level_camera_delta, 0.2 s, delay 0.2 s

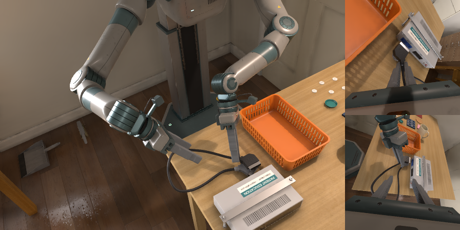R -47 749 546, 63 78 4, 40 -28 -87, 68. L 98 868 595, 7 80 -59, -25 -56 -79, 14. Camera 914, -10 72 69, 99 14 0

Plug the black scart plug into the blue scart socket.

R531535505507506517468 L500500500500500500486
